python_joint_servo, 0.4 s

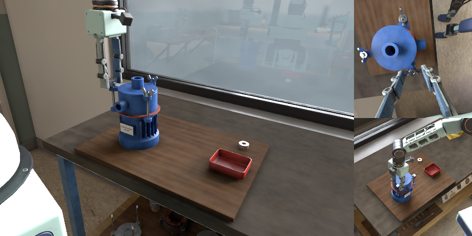R joints -12 42 44 95 -34 56 -43, 412 359 215, 1 1 -100, -93 -36 -1, 47. Torso joints 438. Base. Camera 58 -273 423, 64 64 -42, 72 -69 4
arm.servo_j([-0.214, 0.737, 0.770, 1.663, -0.599, 0.983, -0.749])
arm.gripper.move(0.047)
torso.move(0.438)
base.move(0.000, 0.000, 0.000)

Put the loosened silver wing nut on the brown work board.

arm.servo_j([-0.363, 0.667, 0.545, 1.658, -0.416, 0.928, 0.053])
arm.gripper.move(0.023)
